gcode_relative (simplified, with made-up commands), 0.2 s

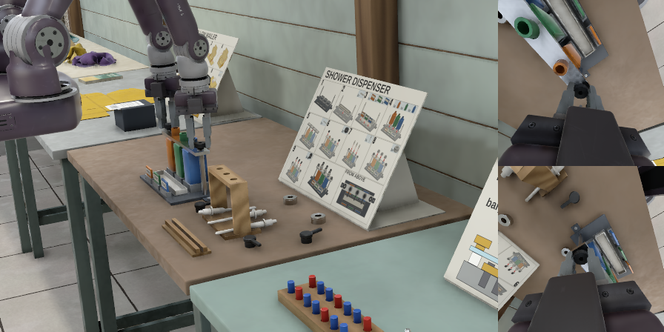R 415 -75 136, 0 0 -100, -92 40 0, 26. L 414 165 136, 0 0 -100, -69 73 0, 26. Base. Camera -171 -1864 615, 35 89 -28, 92 -39 -7

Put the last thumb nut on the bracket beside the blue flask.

T1 G91 G1 X-0.4 Y0.2 Z-0.2 A0.0 B0.0 C-22.9 S0.2
T2 G91 G1 X0.0 Y0.0 Z0.0 A-0.1 B0.0 C-23.0 S0.4
